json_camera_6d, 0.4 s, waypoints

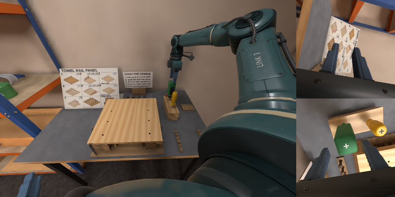R 159 -128 643, 1 80 60, 5 60 -80, 62. L -394 278 343, -51 -52 69, -2 -79 -61, 26. Base. Head -32 38. Camera 542, 0 -79 -62
{"right": {"position": [0.159, -0.128, 0.643], "rotation": [0.998, -0.043, 0.035, 0.054, 0.602, -0.797], "gripper": 0.062}, "left": {"position": [-0.394, 0.278, 0.343], "rotation": [-0.858, 0.326, -0.397, -0.019, -0.792, -0.610], "gripper": 0.026}, "base": [0.000, 0.000, 0.000], "head": [-0.559, 0.665]}

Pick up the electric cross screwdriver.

{"right": {"position": [0.159, -0.057, 0.697], "rotation": [0.998, -0.046, 0.041, 0.061, 0.602, -0.796], "gripper": 0.062}, "left": {"position": [-0.394, 0.278, 0.343], "rotation": [-0.858, 0.325, -0.397, -0.019, -0.793, -0.609], "gripper": 0.026}, "base": [0.000, 0.000, 0.000], "head": [-0.559, 0.665]}
